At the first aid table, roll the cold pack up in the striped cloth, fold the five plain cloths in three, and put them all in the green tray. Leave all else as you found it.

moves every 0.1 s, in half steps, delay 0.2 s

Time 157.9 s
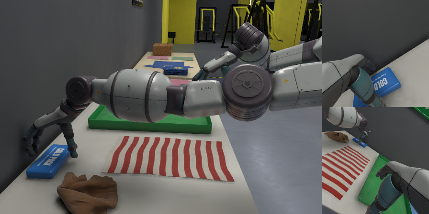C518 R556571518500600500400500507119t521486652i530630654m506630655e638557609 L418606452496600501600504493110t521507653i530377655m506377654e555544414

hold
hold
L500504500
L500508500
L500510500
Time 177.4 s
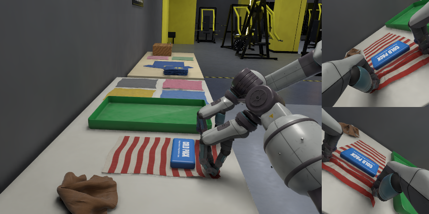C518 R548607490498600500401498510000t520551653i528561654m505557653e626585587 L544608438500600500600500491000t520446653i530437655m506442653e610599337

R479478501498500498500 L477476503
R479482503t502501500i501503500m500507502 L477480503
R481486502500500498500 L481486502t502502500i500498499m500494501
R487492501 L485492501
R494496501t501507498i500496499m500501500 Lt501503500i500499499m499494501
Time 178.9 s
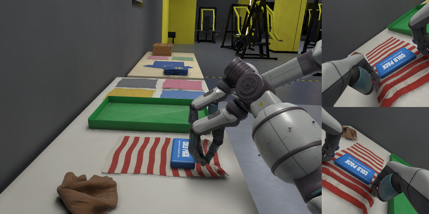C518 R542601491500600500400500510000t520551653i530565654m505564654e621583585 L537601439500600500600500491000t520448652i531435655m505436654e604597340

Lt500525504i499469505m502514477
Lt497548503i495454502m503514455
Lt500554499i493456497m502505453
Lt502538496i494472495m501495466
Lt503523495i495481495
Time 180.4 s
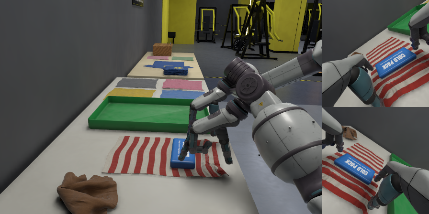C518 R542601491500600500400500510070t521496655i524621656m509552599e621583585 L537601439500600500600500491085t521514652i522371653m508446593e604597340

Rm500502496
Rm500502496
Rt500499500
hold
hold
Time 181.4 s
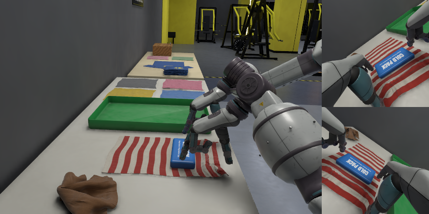C518 R543600491500600500400500503073t522495653i522620655m509555593e622582586 L538601439500600500599500484080t521510653i522375654m508446593e605596339

R508498500498468500500t500511500i500493499 L510498500500528498500t500490500i500510500
R508498500498468500500t500511500i500493499 L510496500500530498500t500491500i500510500e506478466
R509498498498468500500t500511500i500491500 L509496498500530500500t500491500i500511500
R509498498498468500500t500511500i500490500 L509498498500530500500t500491500i500511500
R507500497498466500500t500511500i500489500 L511500498500530500500t500491500i500511500
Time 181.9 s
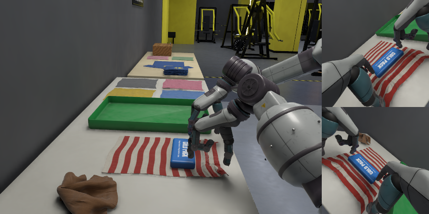C518 R545600491500600500403500476050t522512653i522609655m509555593e626576593 L540600438500600499592500461055t521494654i522392655m508446593e606591331

R507500497500468500500t500509500i500489500 L509500498500530498500t500492500i500510500
R507500497500468500500t500502500i500490500 L508500500502530498500t500492500i500505500
R507500497498468500500t500501500i500495500 L508500500502530498500t500492500i500505500
R507500497498468500500t500498500i500499500 L509500498500530500500t500502500i500501500
R507500497498468500500t500507499i500493499m500500498 L509498498500528500500t500495499i500510499m500500498
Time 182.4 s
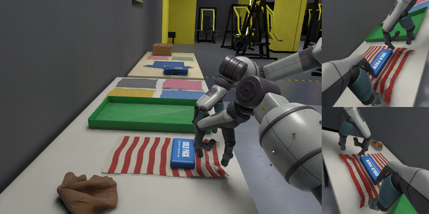C518 R546600490500600501414500449032t522522653i522594655m509555593e629571598 L543600438500600499578499438036t521482654i522404655m508446593e608587325

R507500495498466500500t499500500i500499500m499500500 L508500500500528500500t500500499i500502500m500500499
R507502497500466500500t500501500i500498500 L508502500500528500500t500495500i500501500
R507504497500468500500i500502500m500500501 L508502502502528498500t500495500i500504500
R507504495500468500500 L508504502502528498500t501486498i502514497m500500497
R508506494498468500500 L508504502500528500500t500499500i500498500m500500501
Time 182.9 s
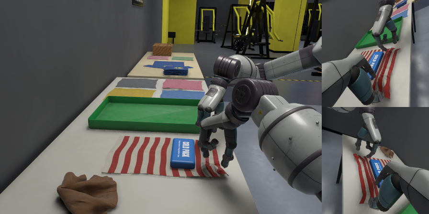C518 R549600489500600500435500424029t521523653i522591655m508555593e629568600 L545600438500600500558500418027t522476653i522411655m509446592e608584321

R508506494498468500500 L510508502500528500500
R508508494500468498500 L509508504500528498500
R506508493500468498500 L509510506500528498500t500502500i499497500
R504510493500468500500e485496494 L509510506500528500500
R506512493500468500500 L509512506500528500500
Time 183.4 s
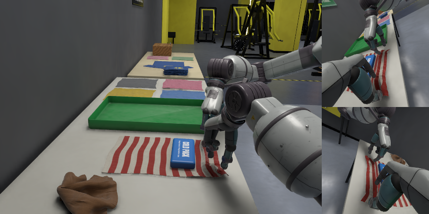C518 R550602487500600500460500409030t521524653i522592654m509555593e627567599 L548602439500600500535500406029t521476653i522408655m509446593e608582320

R506512493500468500500 L509510506500528500500
R506510493500470500500 L509510506500526498500
R506510493500474498500 L507510506500522498500
R503508495500480498500 L505508505500516500500
R501506496500486500500 L503506503500512500500
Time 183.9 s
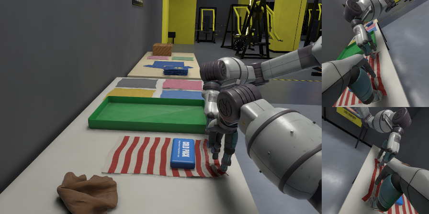C518 R552605485500600500485500401030t521524653i522592654m509555593e623568597 L550605441500600500513500401029t521476653i522408654m509446593e606582322

hold
hold
R502500500
hold
hold
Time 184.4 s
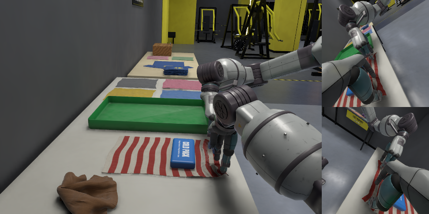C518 R552605485500600500489500401030t521524653i522592654m509555593e622568596 L550605441500600500510500400029t521476653i522408654m509446593e605582322

hold
R498504498 L500504502
R497510495 L499510504
R497512493498500500500 L499514506
R497512495 L497514503502500500500
R497510495 L497512503
R497510495 L499512504502500500500
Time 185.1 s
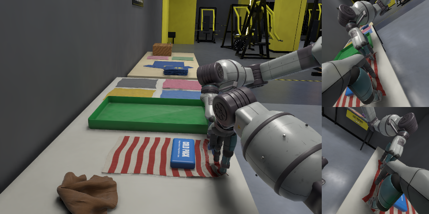C518 R552607484500600499489499401030t521524653i522592654m509555593e622570595 L550608442500600500510500400029t521476653i522408654m509446593e605583323

R497506495
hold
R500500500498500500500
hold
hold
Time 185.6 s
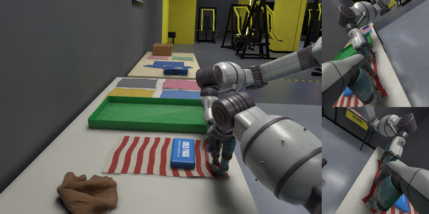C518 R551609483500600499489499401030t521524653i522592654m509555593e622571594 L549609442500600501510501400029t521476653i522408654m509446593e606584323

hold
R500502500 L500504500
R500506500 L500506500
R500508500 L500508500
R500510500 L500508500
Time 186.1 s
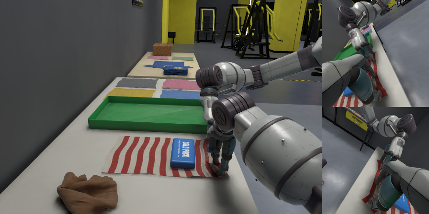C518 R551609483500600498489498401030t521524653i522592654m509555593e622571594 L549610442500600501510501400029t521476653i522408654m509446593e606584323

L500510500
R500508500 L498510500
Rt500500501 L498510500
hold
Lt500501501
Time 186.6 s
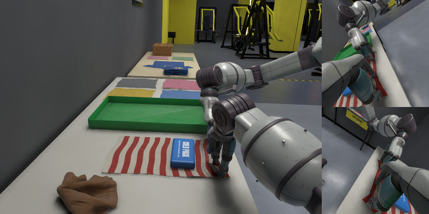C518 R551609483500600499489499401029t521524653i522592654m509555593e622571594 L549610442499600501510501400028t521476653i522408654m509446593e606584323

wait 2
R498510500502500498500 L498512502498500500500
R498510498504500499500t501499500 L498512502496500499500t500502500
R498508498504500499500 L498510502496500499500
L498508500
Ri499501501 Li500499501
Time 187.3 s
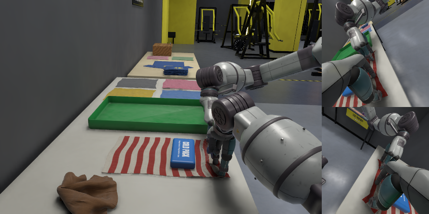C518 R551609483500600502489502401029t521524653i522591654m509555593e620571594 L549610443500600498510499400029t521477653i522409654m509446593e605584324

Lt500499500
hold
R498510500
Ri500502500 Li499498501
Ri499503500
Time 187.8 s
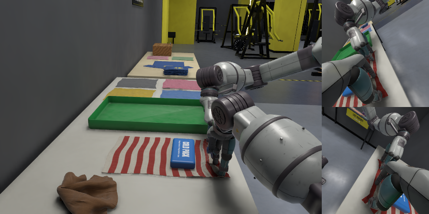C518 R551609483500600501489501401029t522523653i522591655m509555593e621571594 L549610443500600499510499400028t521476653i522409655m509446593e605584324

Li499497500
R500510502500500500500 L498512498500500498500
R500512502498500500500
Rt499501500i499504501 L498510498500500500500
R498510500 Li499497500
Ri499503500
hold
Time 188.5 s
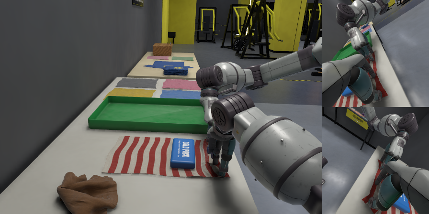C518 R551609483500600500489500401029t522524653i522592655m509555593e621571594 L550610442500600500510500400028t521476653i522408655m509446593e606584324

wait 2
Rt500502500i500499500 Lt500499500i500500501
R498510498t500506500i501495500 L500508502t500495500i500504500
R499510496t500509500i501491500 L499510504t500491500i501508500
R497510495t500511500i501488500 L499510506t500490500i501511500
R499510496t501506499i501494499 L499510506t501495499i501507499m500500499
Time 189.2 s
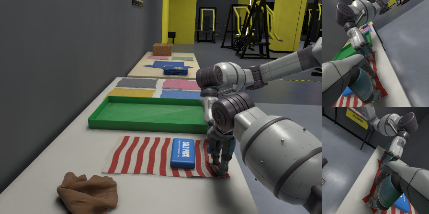C518 R551609482500600500489500401022t521529653i522588655m509555593e621571594 L549610443500600500510500400022t521471653i522411655m509446593e606584324

R499510494t501517496i502484496m500500497 L497510505t502484496i503518496m500500496
R499510494t502527492i504474492m500499496 L497510503t503474492i505528491
R499508494t502526492i504475492 L499510504t502475492i504527491m500500496
R499506494t502517494i503484495m500500496 L499506504t502483494m500500496
Rt501508498i501493498m500500496 Lt501489497i502511497m500500496
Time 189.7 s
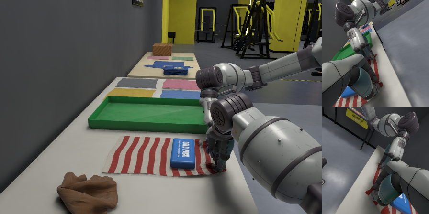C518 R551610481501600500489501401000t522552649i525566650m509554589e620572593 L549611444500600500510500400000t523452649i525431651m509446589e605585325

R500506498t500503500i500498500m500500496 L500506502t500493498i501508498m500500496
R500508500t500500501i499501501m500500496 Lt500496499i501505499m500500496
Rt500498501i499503502m500500496 Lt500498500i500502500m500500496
Rt500496502i499505503m500500496 Lt500501501i500499501m500500496
Rt500495502i499506503m500501497 L498508500t499503502i499497502m500500497
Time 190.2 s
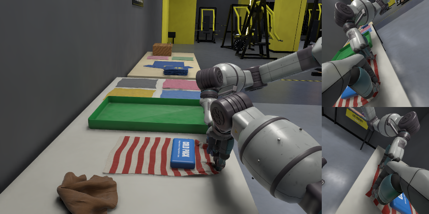C518 R551610481500600500489500401000t522550650i525567651m509554583e620572592 L549611445500600500510500400000t522452650i525432651m509445583e605585326

Ri499507503m500501500 Lt499504502i499496502m500499498
Ri499506502m500500502 Li499496502m500499501
Ri499506502m500500504 Lt500503501m500500502
Rt500496501i499507502m500500504 Lt500504501m500501504
Rm500500504 Li499495502m500501504
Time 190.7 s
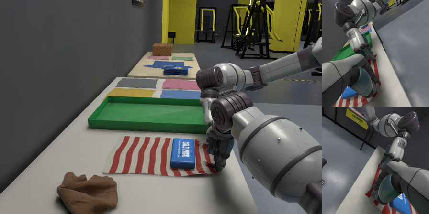C518 R551610481500600500489500401000t522548651i525567652m509555583e620572592 L549611445500600500510500400000t522453651i525431653m509445581e604585326

Rt500500501i499503501m500500504 Lt500499500i500500501m500500505
R498508500t501509497i501494498m500500501 L498510500t501490497i501508497m500500502
Rt503519493i503485494m500500498 L498508500t502479493i503518493m500500499
Rt503522491i504481492m500500496 Lt503477491i504521491m500500496
Rm500500496
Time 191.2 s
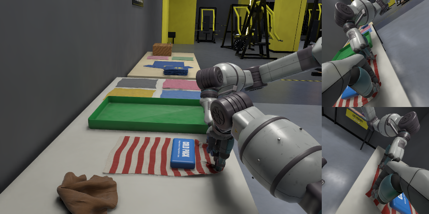C518 R551610480500600500489500401000t522551650i526565651m509555586e620572592 L549611445500600500510500400000t522451651i525433653m509446585e604585326

Rm500500496 Lt503478491i504521491m500500496
R502508502m500500496 Lt503480492m500499497
Rm500501497 Lt504481492i503519491
Rm500501498 Lt505480492m500499498
Rt501520492
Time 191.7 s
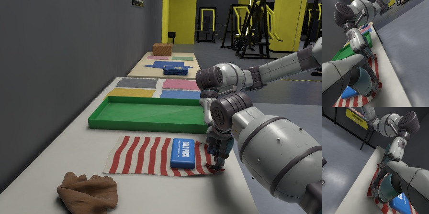C518 R551610481500600500489500401000t523552650i533564652m509555580e620572592 L549611445500600500510500400000t519448650i525436652m509445580e604585326

L498508500
hold
Ri496483492
hold
Rt502520491i498482492
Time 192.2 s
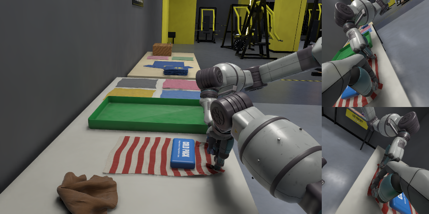C518 R551610481501600500489500401000t521552651i528565652m509556579e620572592 L549611445500600500510500400000t519448650i525436652m509444579e605585326

Li504520491
Rt505521491
Ri502481491
R500506500 L498506498t506479492
R498504500 L498502500
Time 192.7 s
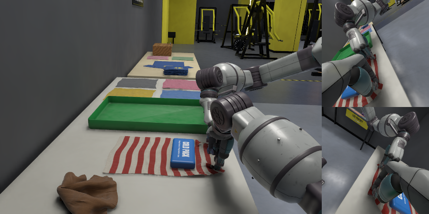C518 R551610481501600500489500401000t519552651i525564652m509556579e620572592 L549611445500600500510500400000t519448650i525436652m509444578e604585326

R498498502 L498498500
R496494501 L496494499t506479491i504521490
R496490501 L496488499
R496486499i504480491 L496486501
R496486501 L496486501t506479491
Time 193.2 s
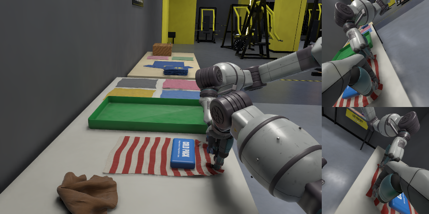C518 R550609481501600500489500401000t519552651i525565652m509556579e619571592 L549609445500600500510500400000t519448651i526436653m509444578e604584326

R496490501t502497503i499506503m500499514 L496490501
Rt502499503i499503503
Ri500502502 Lt503507503i498493502m500501503
R500500500t502496500i500502500 L500500500t503509503i498492502m500501515
R501492504t501492500i499505500 L500496500t503511502i498489502
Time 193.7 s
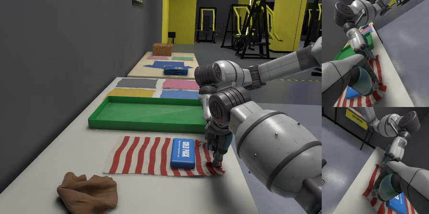C518 R550606481501600500489500401000t520550654i525568655m509555593e618571592 L548607445500600500510500400000t519450652i525433654m509445580e603584326

R502484509t501489500i499509500 L500492502500502500500t501512501i498489501
R502472517t500488500i498510500 L501486504500504500500t500512500i499489500
R503466523t500489500i498511500 L501484506500504500500t500512500i499489500
R503460531t500489500i498511500 L502482509500504500500t500511500i499489500
R504460536500500500500t501489500i499511500 L502484511500506500500t500511500i498489500
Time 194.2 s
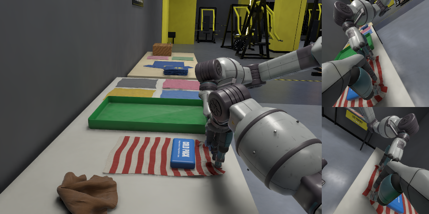C518 R550600485500600500489500401013t521535653i523582655m509555593e619568594 L548604446500600500507500400017t521468653i523416655m509445593e601583327

R503462542t501488500i499511500 L501490515500508500500t500511500i499489500
R504468544t500488500i499511500 L502496517500508498500t500510500i499491500
R503472548 L503500521500508498500t500506500
R503472550 L503500523500508500500
R502474552 L502500527500508500500
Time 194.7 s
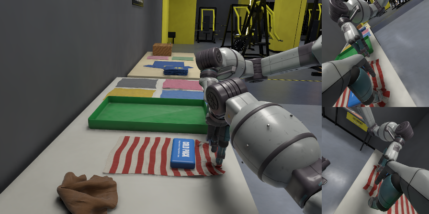C518 R551591496500600500489500401037t521519653i521597655m509555593e624562601 L549602450500600500501500400037t521482653i521402655m509445593e598583331

R500476555 L503500530500508500500
R499482557 L505500534500508500500
R500484562 L505500534500506500500
R501488558e533472526 L504500536500506500500
R500492553 L505500532500506500500
